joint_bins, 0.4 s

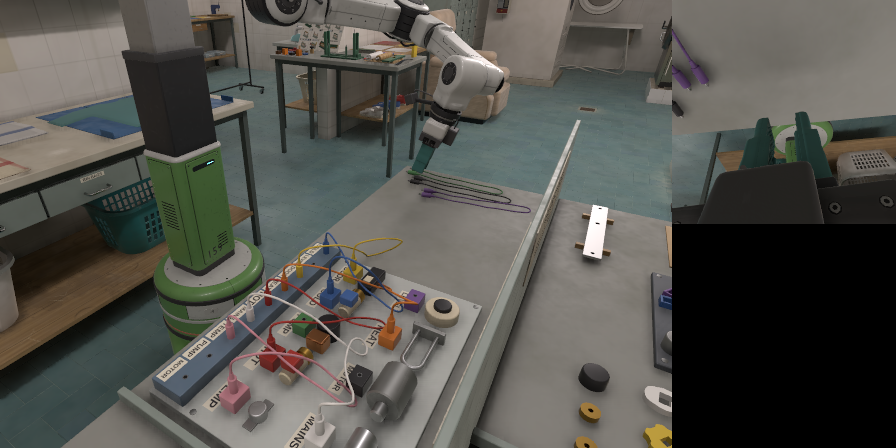R joints -66 82 109 103 -91 -86 -44, 673 88 143, -30 -4 -95, 11 -99 0, 22. Torso joints 561. Base. Camera 1000 -837 535, -45 73 -50, 85 52 -1

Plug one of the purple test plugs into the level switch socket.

140 117 144 44 110 107 194 60 128 128 128 128
